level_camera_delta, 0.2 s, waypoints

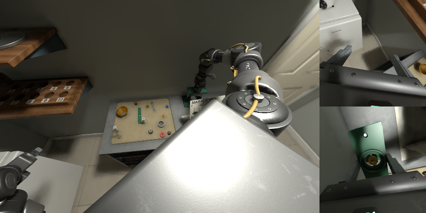R 314 638 646, 0 100 0, 8 0 -100, 71. L -547 473 67, -61 69 38, 54 1 84, 110. Base. Head -41 54. Camera 811, 0 81 59, 100 0 0

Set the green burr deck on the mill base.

R499503500500500500489 L500500500500499499500 B500500500 E502500
